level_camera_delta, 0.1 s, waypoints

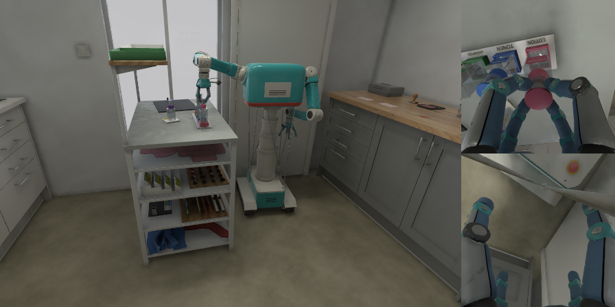R 521 776 2092, 0 100 -1, 8 1 100, 126, tips 0 -73 123, 72 0 123, 0 72 123, -72 0 123. L -153 340 1477, -5 100 1, 75 4 -66, 26, tips 0 19 123, 19 0 122, 0 -20 123, -21 0 122. Base. Camera 1356, 1 42 91, 100 -2 0

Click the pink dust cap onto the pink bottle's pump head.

R500500501500499501500 L500495500500500500485t500482491i476500486m500526486r522500488 B500500500
